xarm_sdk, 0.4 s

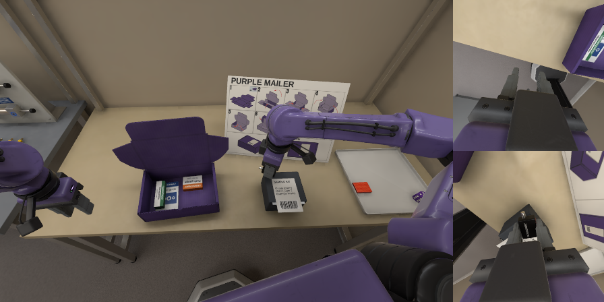R 409 -250 112, 0 -1 -100, 75 -66 0, 32. L 417 303 143, 1 0 -100, -14 -99 0, 40. Base. Head -16 52. Camera 123 -21 643, 59 -17 -79, -27 -96 0
right.set_servo_cartesian([409.3, -250.2, 111.8, 179.7, 0.5, 48.5])
right.set_gripper_position(286)
left.set_servo_cartesian([417.1, 302.9, 143.0, 179.8, -0.5, -8.2])
left.set_gripper_position(365)
base.move(0.0, 0.0, 0.0)
head.move(-15.9, 52.0)

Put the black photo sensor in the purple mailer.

right.set_servo_cartesian([413.8, -136.6, 111.6, 179.9, 0.1, 62.1])
right.set_gripper_position(0)
left.set_servo_cartesian([417.0, 303.2, 142.9, 179.7, -0.5, -8.2])
head.move(-15.8, 51.9)
